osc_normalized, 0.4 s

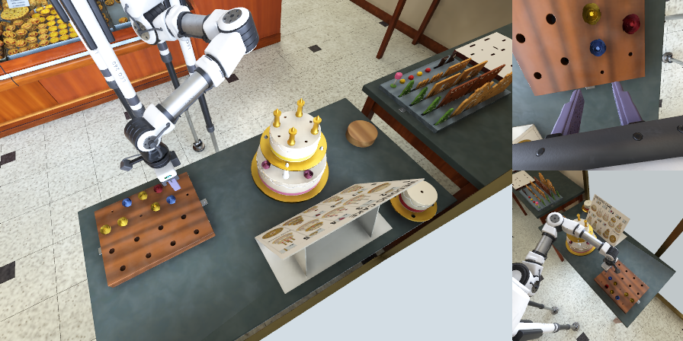R 628 -257 156, 0 2 -100, -98 22 1, 40. Base. Camera 1110 -323 825, -42 35 -84, 68 73 -3

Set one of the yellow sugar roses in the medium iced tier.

[-0.147, -0.428, -0.347, -0.007, -0.005, 0.129, 0.27, 0.000, 0.000, 0.000]
